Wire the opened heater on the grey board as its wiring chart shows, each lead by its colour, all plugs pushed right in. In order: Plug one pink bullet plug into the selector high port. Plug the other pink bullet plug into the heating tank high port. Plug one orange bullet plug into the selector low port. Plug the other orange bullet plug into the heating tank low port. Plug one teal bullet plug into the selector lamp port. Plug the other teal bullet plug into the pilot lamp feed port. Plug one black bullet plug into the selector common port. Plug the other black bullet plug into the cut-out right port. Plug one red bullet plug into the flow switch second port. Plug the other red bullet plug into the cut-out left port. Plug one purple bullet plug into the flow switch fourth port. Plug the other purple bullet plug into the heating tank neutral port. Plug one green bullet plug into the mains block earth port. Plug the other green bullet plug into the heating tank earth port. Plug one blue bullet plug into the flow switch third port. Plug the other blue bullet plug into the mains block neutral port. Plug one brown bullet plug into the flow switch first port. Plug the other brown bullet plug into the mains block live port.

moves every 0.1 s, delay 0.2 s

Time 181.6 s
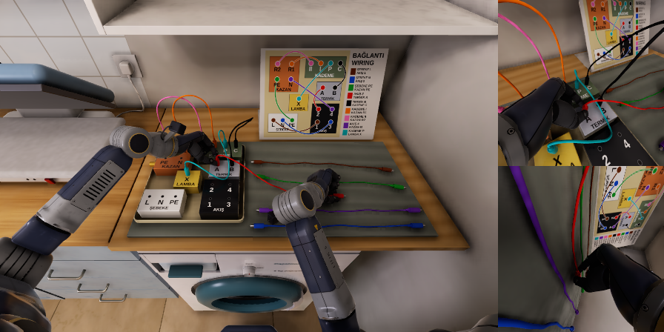C548 R561634339579561502498499600001t515537625i515561628m506544574r490541566l478539560e548635248 L475622362560580491482502402000t515463623i516443625m506455563r490457556l478458551e397602278 E500548

R500502498t503525489i506469486 Lt503473488
R493499501499500502500t503525489m500500497r500500497l501500497
R482496504499500504500m500500497r500500497
R471492508500501509500m500500497l501500498
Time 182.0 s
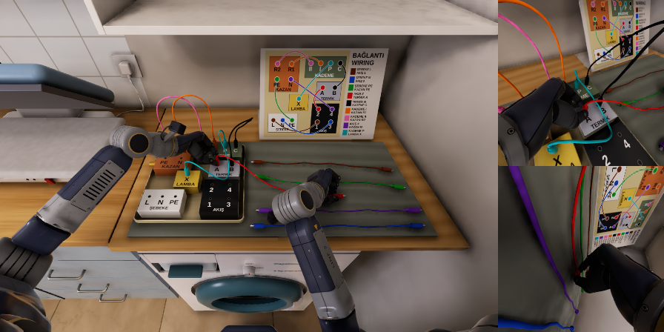C548 R561634339579561502498499600000t515538624i515560627m506544572r490540563l479539557e548635248 L475622362560580491482502402000t515463623i516443625m506455563r490457556l478458551e397602278 E500548

R466490510501502515500t502518493i504477491m500500497r500500497l500500498
R465489507501502518500t502512496i503484495m500500497l500500498
R468488503501502519500m500500497r500501497l500500498
R471488499502502519500m500500497l500501498
